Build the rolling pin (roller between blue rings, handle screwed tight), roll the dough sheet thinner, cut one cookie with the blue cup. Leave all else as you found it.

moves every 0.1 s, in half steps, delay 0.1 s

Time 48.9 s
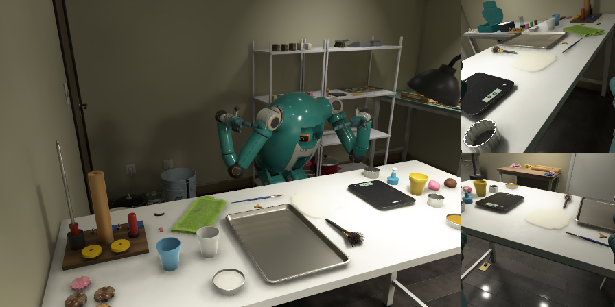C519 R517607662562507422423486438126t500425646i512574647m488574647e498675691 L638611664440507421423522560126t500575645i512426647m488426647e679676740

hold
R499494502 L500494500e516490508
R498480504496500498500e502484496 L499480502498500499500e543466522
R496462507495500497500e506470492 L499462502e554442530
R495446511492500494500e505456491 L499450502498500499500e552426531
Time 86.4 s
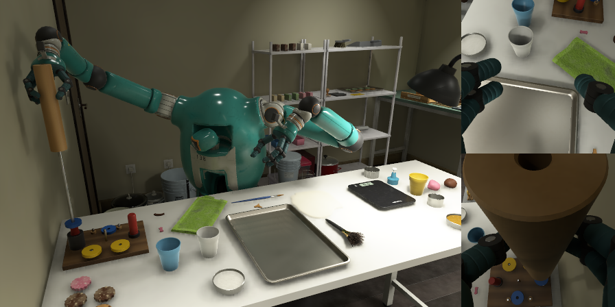C519 R370537487524562425405499469036t500473645i512524646m488528647e361536595 L518593515429562465456501590065t500542645i512460646m488460646e610599573

R497560501
R499566502
R499570502
R499570502
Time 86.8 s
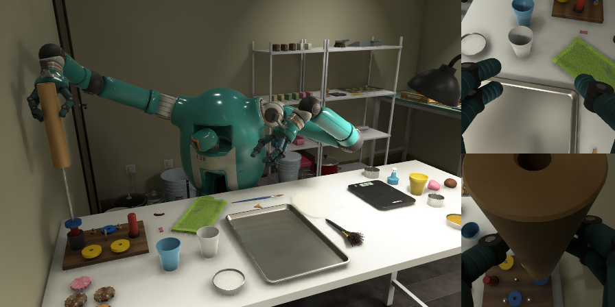C519 R370552487523562425405499469036t500473645i512524646m488528647e355542599 L518593515429562465456501590065t500542645i512460646m488460646e610599573

R500570500
R500570500
R501570503
R499568502
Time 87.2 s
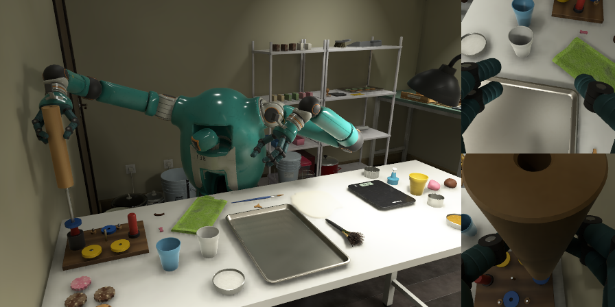C519 R370566487523562425405499469036t500473645i512524646m488528647e351548603 L518593515429562465456501590065t500542645i512460646m488460646e610599573

R499568502i500489497m500480494e490514511
R499570502
R501568503
R502562501
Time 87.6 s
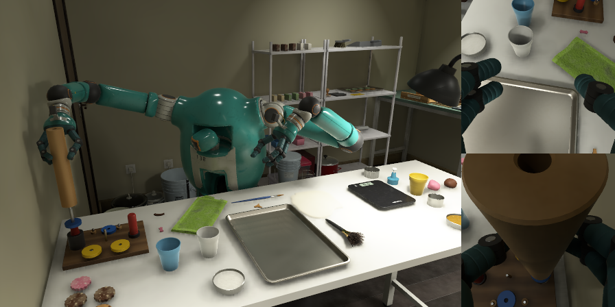C519 R370581487523562425405499469036t500473645i512524646m488528647e349552605 L518593515429562465456501590065t500542645i512460646m488460646e610599573

R500552500
R499540502
R501532503
R500526500t500515496i500491498m500485496
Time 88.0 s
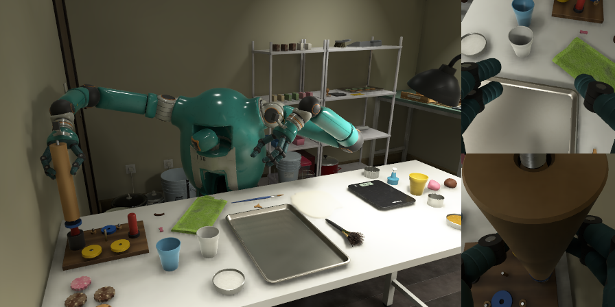C519 R370591488524562425405499469036t500473645i512524646m488528647e348555605 L518593515429562465456501590065t500542645i512460646m488460646e610599573

R500516500t500505499i500497499m500495499
Rt500499500i500501500m500501500
Rt500498500i500502500m500502500
Rt500497500i500503500m500503500
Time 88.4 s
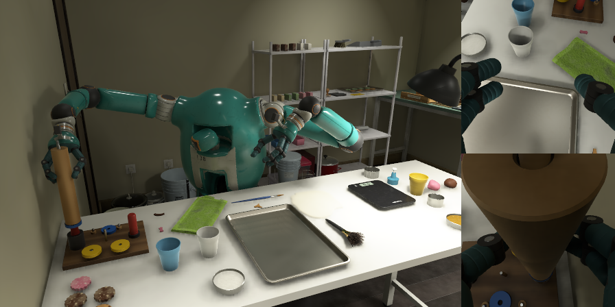C519 R370593488523562425405499469039t500471645i512526646m488530647e348556605 L518593515429562465456501590065t500542645i512460646m488460646e610599573

Rt500496500i500504500m500504500
Rt500488500i500514500m500511500
Rt500490500m500509500
hold
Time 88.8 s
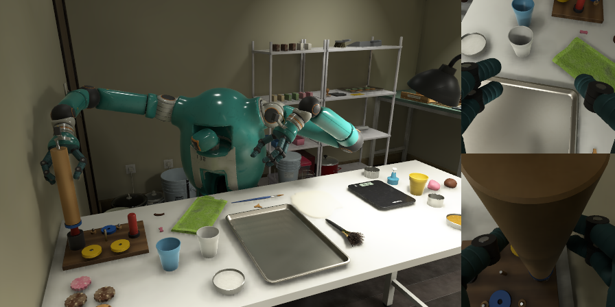C519 R370593488524562425405499469057t500462645i512535647m488538647e348556605 L518593515429562465456501590065t500542645i512460646m488460646e610599573

Rm500502500
hold
hold
R496486516
R490472533
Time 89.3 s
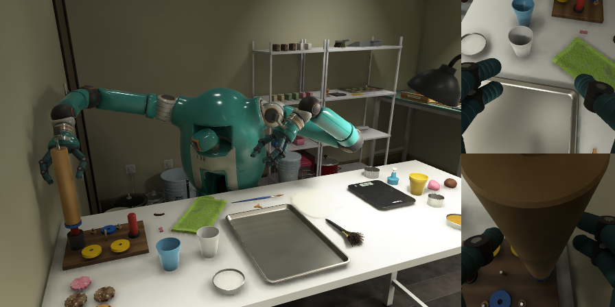C519 R370592489524562425405499469063t500460645i512540646m488540647e348555606 L518593515429562465456501590065t500542645i512460646m488460646e610599573

R484462548
R486464554500502500500t500501500i500499500m500499500
R498484548501510503500t500504500i500497500m500497500
R513512540500520504500t500501500i500499500m500499500
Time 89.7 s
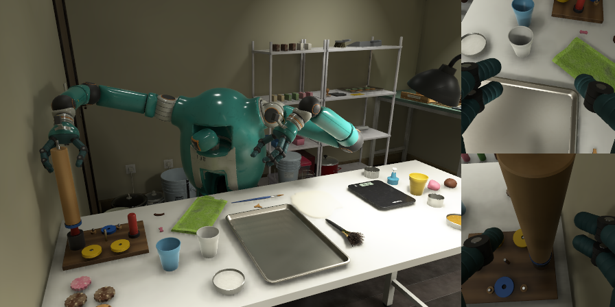C519 R367586500520563425404498472061t500461645i512539646m488539647e346552617 L518593515429562465456501590065t500542645i512460646m488460646e610599573

R527536531500528504500t500504500i500497500m500497500
R535552524502532505500t500499500i500499500m500499500
R539558520501534507500i500500501
R539560520499536506500i500501500e504506471
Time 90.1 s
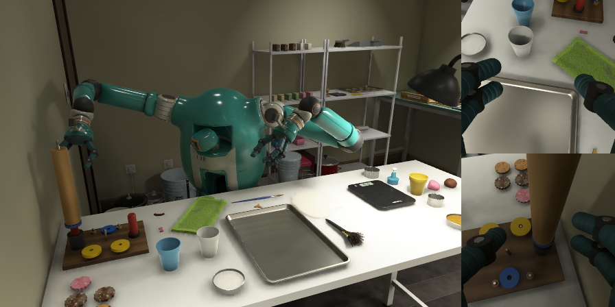C519 R374596506500563423400493495058t500462645i512538647m488537647e345552619 L518593515429562465456501590065t500542645i512460646m488460646e610599573

R537560519497536505500m500501500e505510460
R537558519499536506500e511512443
R537558519499536506500e516520429
R538556517499534506500
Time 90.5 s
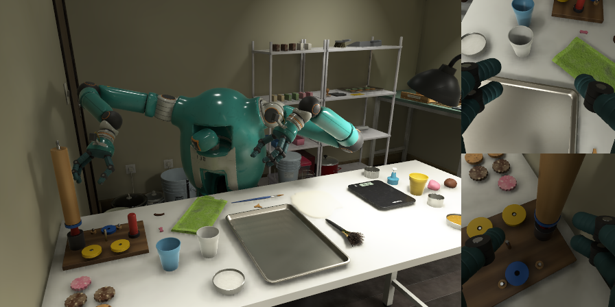C519 R381608510479562425402490518060t500461645i512538647m488538647e348555607 L518593515429561465456501590065t500542645i512460646m488460646e610599573

R539564520499534506500
R537558519499534506500
R536556518499532506500
R532548516499530506500
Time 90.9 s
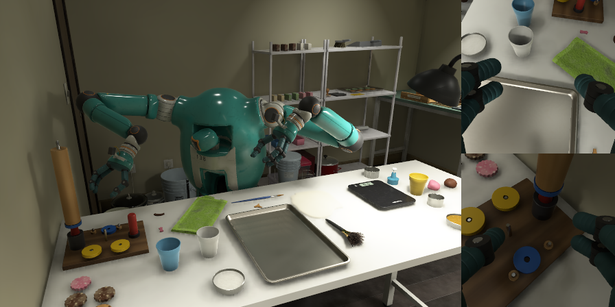C519 R390622514456560433412485545060t500461645i512538647m488538647e355563588 L518593515429562465456501590065t500542645i512460646m488460646e610599573

R525540513500524504500
R518528509501516503500
R508516506501508503500
hold
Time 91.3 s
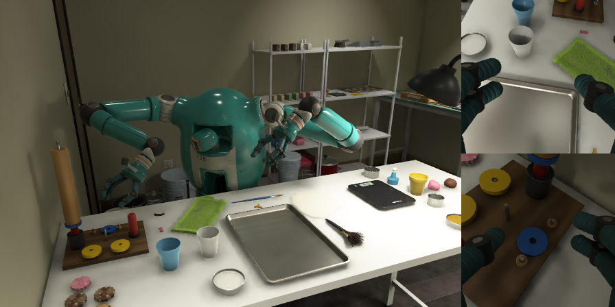C519 R394629517446559440419483556060t500461645i512538647m488538647e361570579 L518593515429562465456501590065t500542645i512460646m488460646e610599573

R500500500
hold
R498502499t500501500i500499500m500499500
R495518493
R490536488
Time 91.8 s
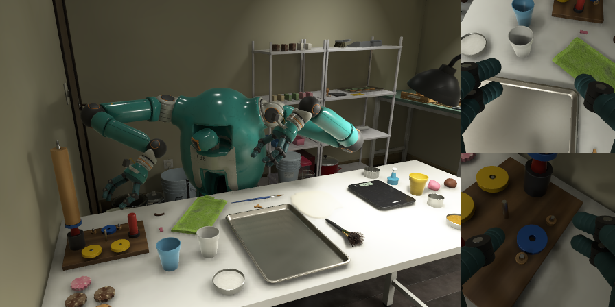C519 R393630516446559440419483556059t500461645i512538647m488538647e361570579 L518593515429562465456501590065t500542645i512460646m488460646e610599573

R486548484501500498500e503520495
R485554481
R485554481
R486548484498500499500
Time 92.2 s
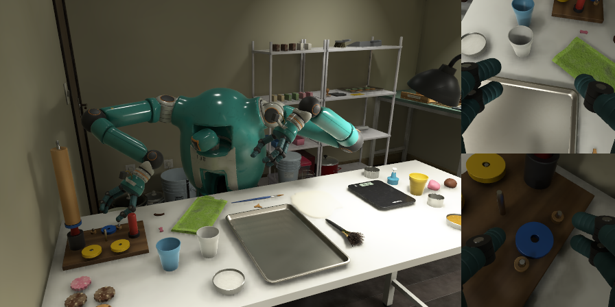C519 R390642512446559440419483556059t500462645i512538647m488538647e362576577 L518593515429562465456501590065t500542645i512460646m488460646e610599573

R490538488
R493530492
R495524493
R496522495
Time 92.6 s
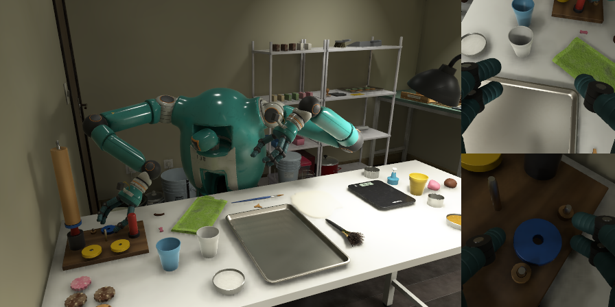C519 R388649510446559440419484556058t500462645i512538647m488538647e362581577 L518593515429562465456501590065t500542645i512460646m488460646e610599573

R498514499
R497510501t500498501
Rt500504501i500495500m500495500
Rt500504501
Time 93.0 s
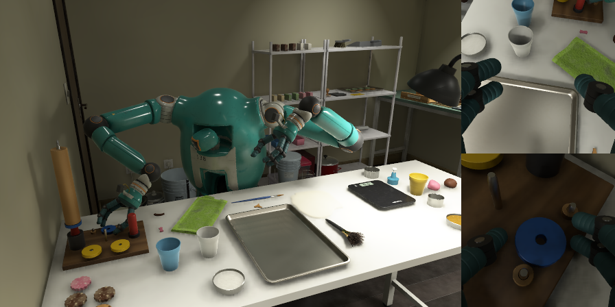C519 R388650509447559439419485556056t500464645i512537647m488537647e362581577 L518593515429562465456501590065t500542645i512460646m488460646e610599573

Rt500504501i500495500m500495500
Rt500505500i500495500m500495500
Rt500505500i500495500m500495500
Rt500505499i500497499m500496499
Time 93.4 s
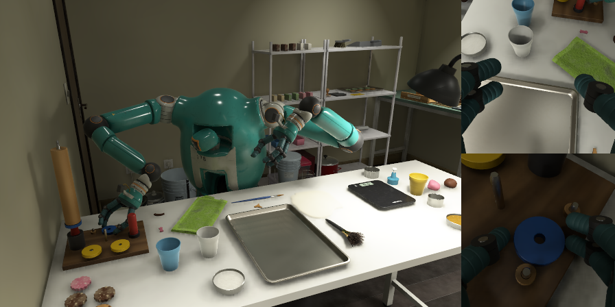C519 R389650509447559438418486556048t500466646i512531647m488531647e362581577 L519593515429562465456501590065t500542645i512460646m488460646e610599573

Rt500511498i500493499m500493499
Rt500518496i500489498m500488497
Rt500519495m500488497
Rt500517496i500492498m500487497
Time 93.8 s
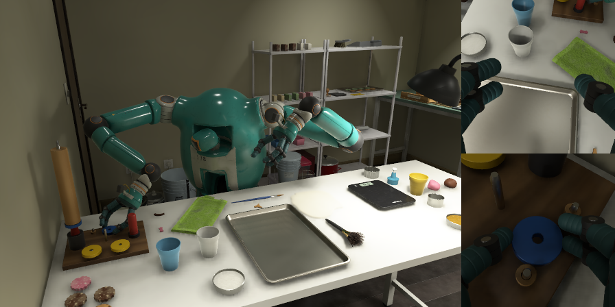C519 R389650509447559439418485556038t500470645i512522645m488530646e362581577 L519593515429562465456501590065t500542645i512460646m488460646e610599573

Rt500513497i500497499m500489498
Rt500508499i500502501m500491499
Rt500505500i500505502m500492499
R494498504t500503500i500506502m500494499
R494484504t500502500i500505501m500495499
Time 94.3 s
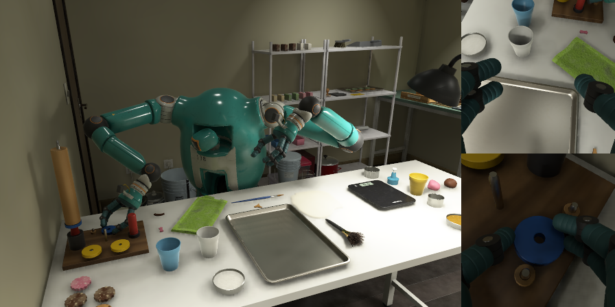C519 R388650509447559439419485556040t500470645i512523646m488531647e362581577 L518593515429562465456501590065t500542645i512460646m488460646e610599573

R497470501i500504500
R501458498i500503500m500496499
R501450498t500502499
R500438500e496458507
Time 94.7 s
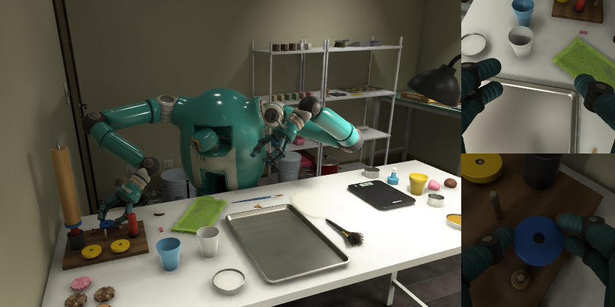C519 R388641509446559440419484556042t500469646i512526646m488531647e361576578 L518593515429561465456501590065t500542645i512460646m488460646e610599573

R498424499t500504499i500499500m500493499e495448511
R497410496t500507499i500497500m500491499
R497402496502502501500t500509498i500496499m500490498
R497394496
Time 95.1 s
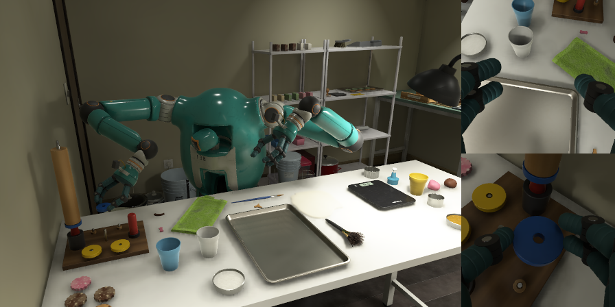C519 R387622509446559440419484556040t500470645i512525646m488530647e359564581 L518593515429562465456501590065t500542645i512460646m488460646e610599573

R497392496t500506499i500499500m500493499
R496392495t500504500i500501501m500494499
R495394493t500503500i500503501m500495499e501444521
R493394492t500502500e503446520
